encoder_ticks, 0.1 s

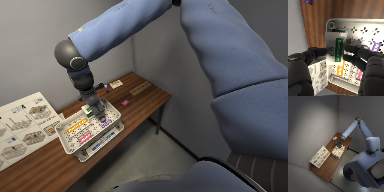R joints 113 8 -107 123 -65 -7 -6, 591 159 208, 28 17 -95, -82 -47 -32, 45, tips 0 -36 161, 15 31 160, -15 32 160. Torso joints 713. Base. Head -15 47. Camera 134 -24 709, 66 -18 -73, -27 -96 0
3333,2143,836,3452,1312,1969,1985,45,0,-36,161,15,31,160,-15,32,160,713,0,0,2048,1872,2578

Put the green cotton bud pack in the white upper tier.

3331,2143,834,3454,1313,1961,1985,30,0,-33,160,15,29,159,-15,30,159,713,0,0,2048,1874,2578
